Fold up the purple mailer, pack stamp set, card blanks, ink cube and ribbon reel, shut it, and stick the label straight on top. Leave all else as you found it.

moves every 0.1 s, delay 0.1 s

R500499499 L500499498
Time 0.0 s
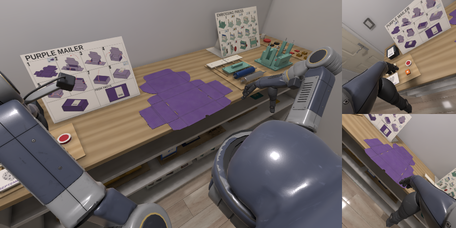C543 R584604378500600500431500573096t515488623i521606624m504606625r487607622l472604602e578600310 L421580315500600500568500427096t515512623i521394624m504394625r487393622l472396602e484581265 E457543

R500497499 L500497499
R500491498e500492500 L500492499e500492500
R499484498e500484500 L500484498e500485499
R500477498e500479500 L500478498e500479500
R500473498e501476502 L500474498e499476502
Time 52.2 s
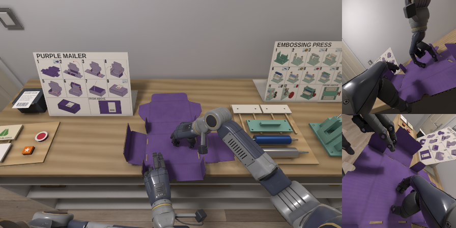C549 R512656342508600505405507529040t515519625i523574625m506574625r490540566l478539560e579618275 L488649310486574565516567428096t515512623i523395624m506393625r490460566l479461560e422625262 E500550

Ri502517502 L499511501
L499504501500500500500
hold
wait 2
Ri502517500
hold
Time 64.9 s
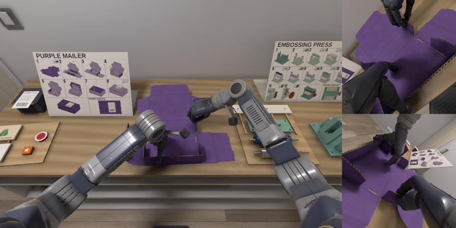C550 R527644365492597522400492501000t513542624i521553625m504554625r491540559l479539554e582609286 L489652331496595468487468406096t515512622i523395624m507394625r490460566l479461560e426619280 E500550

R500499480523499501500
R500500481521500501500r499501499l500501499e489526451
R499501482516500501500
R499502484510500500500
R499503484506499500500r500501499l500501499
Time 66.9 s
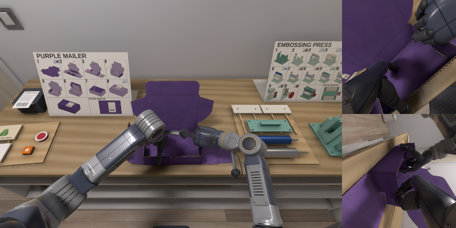C549 R528647347490571570401490496000t512541624i522553625m505554624r490543556l478542551e558631242 L489652332496595469486468406096t515511622i523395624m506393625r490460566l479461560e426619280 E500550

R499497507 Lm497495499
hold
hold
hold
Rt505525488i498488494m500491495 Lt503497501
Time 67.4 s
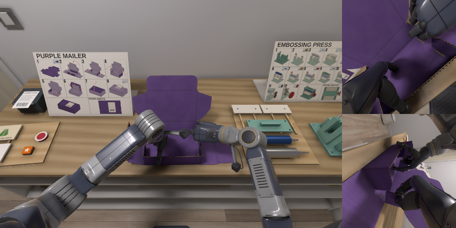C550 R527645349490574567401490496000t513541624i522553625m506554625r490543556l478542551e567629247 L489652332496595469486468406096t515511622i523395624m506393625r490460566l479461560e426619280 E500550

Rt505520492i499494497m500492496
Rt504495502i503523502m500511502r500497508l501499502
Rt502459501i502554495m501545500r498507539l503495521 Lm498495500
R499502499499500499500t503430489i500570484m501562491r495547558l499516548 Lm498496500
R500501500t498436486i497554481m498562483r496582543l493561547
Rt499457481i496527485r498581512l489587512
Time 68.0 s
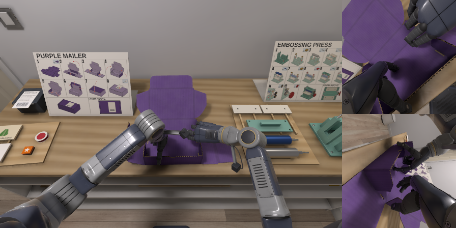C550 R527646349490574566401490496073t516508627i525601623m507592626r489547594l480536573e567629247 L489652332496595469486468406096t516512622i523395624m506393625r490460566l479461560e426619280 E500550

Rt498482488i498510493r502548491l490569487
Rt500492493m499506495r502517492l498528483 Lt501496501
Rt500497497r501507496l500507493
Rl501504496
Rl500503497
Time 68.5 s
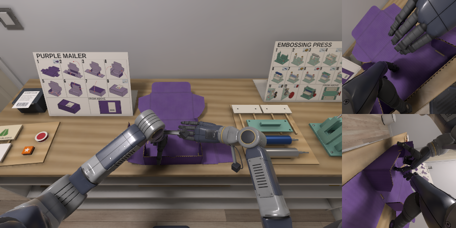C550 R527646349490574566401490496096t515465607i521630607m504630609r488629606l470621587e567629247 L489652332496595469486468406096t516512622i523395624m506393625r490460566l479461560e426619280 E500550

Rl500502498 Lm499497500
hold
Lt501496501
hold
hold
hold
Lt500496501m498498500
hold
hold
Lm499498501
hold
hold
hold
Lm498499500
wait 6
R501488496
R503474491 Lm499500501
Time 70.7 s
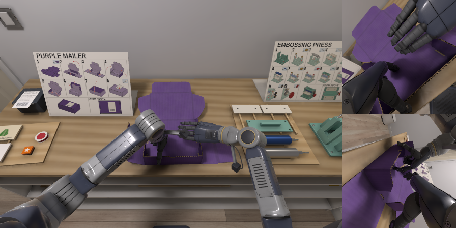C550 R527646349490574566401490496096t515464607i521630607m504631608r488631605l470624584e567629247 L489652332496595469487468406096t515512622i523395624m506393625r490460566l479461560e426619280 E500550

R507463489499501501500e513497504
R511460491496502503500e523493511
R518468499485508509500
R523479508474514515500
R523487512469517519500
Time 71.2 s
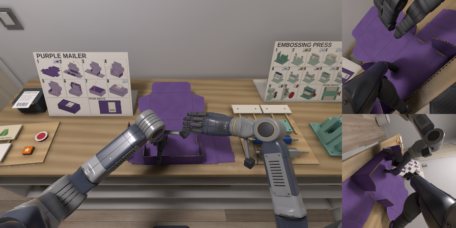C549 R531629344489577562401486500096t515464607i521630607m504631608r488631605l470624584e576626252 L489652332496595469487469406096t515512622i523395624m506393625r490460566l479461560e426619280 E500550

R521491512468518520500
R519494511469518519500
R518496510469517518500
R516497509469517518500
R514498509469517518500e509490512 Lm499500500
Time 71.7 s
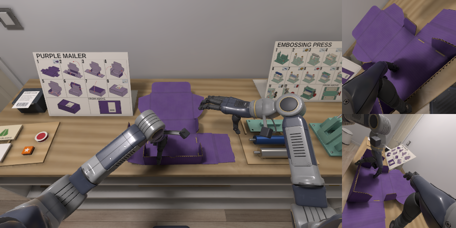C550 R544624349468594511420467550096t515464607i521630607m504631608r488631605l470624584e587618265 L489652332496595469487469406096t515512622i523395624m506393625r490460566l479461560e426619280 E500550

R511500509469517519500e507492510
R509501508469518519500e503495507
R505504508469519519500
R501506508470519519500 Lm499501501
R499508508472520519500
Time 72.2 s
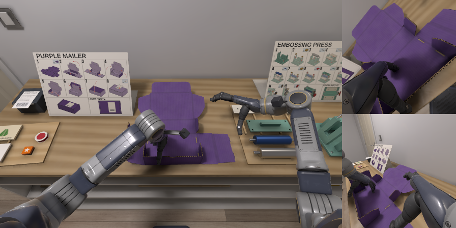C550 R549623352433570476455486588096t515464607i521630607m504631608r488631605l470624584e589615270 L489652332496595469487468406096t515512622i523395624m506393625r490460566l479461560e426619280 E500550

R499510510473521519500
R498513511472521519500
R497513512471521517500
R496513514468520514500e497502498
R495513515465517511500e503496506
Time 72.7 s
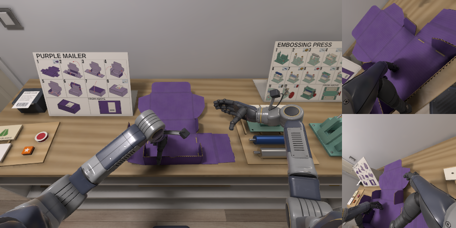C550 R547627358405527482490529595096t515464607i521630607m504631608r488631605l470624584e583619267 L489652332496595469487468406096t515512622i523395624m506393625r490460566l479461560e426619280 E500550

R494512516463512508500e507490517
R491512515461508507500
R489511516461505506500 Lm498502501
R486511516462503506500
R478509516466503505500
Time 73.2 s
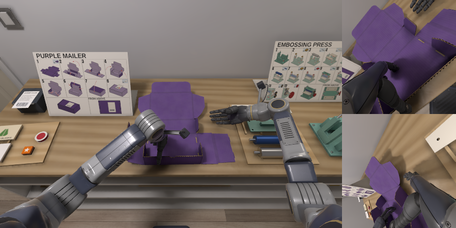C550 R543633366400504493499580559096t515464607i521630607m504631608r488631605l470624584e586612278 L489652332496595469487468406096t515512622i523395624m506393625r490460566l479461560e426619280 E500550

R470507516473502504500
R467504509485501502500
R469501501 Lm499502501
R476500498
R484500499e498501499
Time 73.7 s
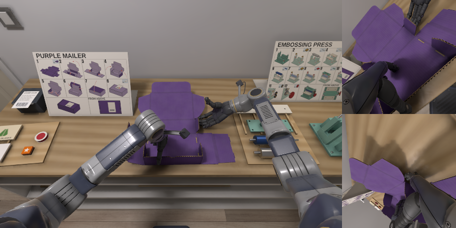C550 R528636373400493497493599515096t515464607i521630607m504631608r488631605l470624584e580606291 L489652332496595469487469406096t515512622i523395624m506393625r490460566l479461560e426619279 E500550

R492500499500500500500
hold
hold
R499500500
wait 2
R500498494506499499500
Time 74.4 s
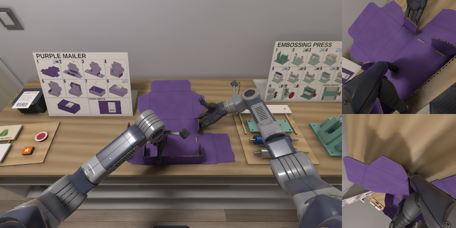C550 R524637373400493497493599515096t515464607i521630607m504631608r488631605l470624584e579606291 L489652332496595469487469406096t515512622i523395624m506393625r490460566l479461560e426619279 E500550

R499495487513498498500
R499494479521496498500 Lt500495501
R499495473528495497500
R498497472530496496500
R497500472529497495500i499499500
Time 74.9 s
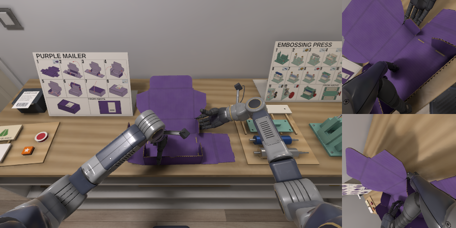C550 R524635362400501490496587550096t515464607i521631607m504631608r488631605l470624584e580616278 L489652332496595469487469406096t515511622i523395624m506393625r490460566l479461560e426619279 E500550

R497503473528497495500 Lt499496501
R497505474527497495500e483518461
R498507476526498494500i501498501
R498509477526498494500r500499500
R497511478525499494500i501497502 Lm500503501
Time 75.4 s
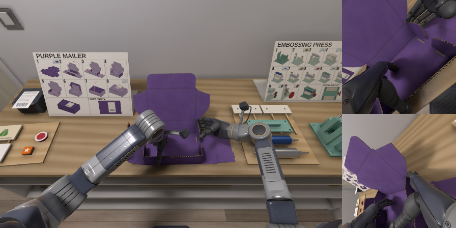C550 R523638348402517491501550587096t515464607i520631606m504631608r488632604l470624584e571627254 L489652332496595469487469406096t515512622i523395624m506393625r490460566l479461560e426619280 E500550

R497511480522500493500r499499500
R497510483517500495500m499499501r499499500
R498509486513499497500i501497503
R498511491511499498500i501496503 Lm499503502
R498513496509499500500m499498501r500499501 Lt500495501
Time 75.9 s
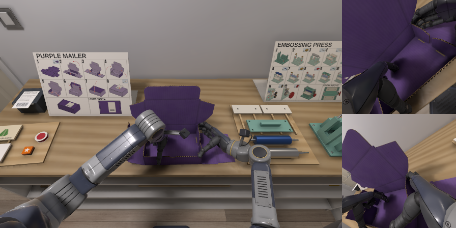C550 R523644340404528500504516599096t515464607i521631606m504632608r487631604l470624584e552631240 L489652332496595469487469406096t515512622i523395624m507393625r490460566l479461560e426619280 E500550

R498510499505499500500i501495504
R498506499m499498501
Ri499496503
Rt494500499i498496503r500501500
Rt493500499
Rt492500499
Rt491500499i498495503 Lm499503500
Rt491500500i498495503
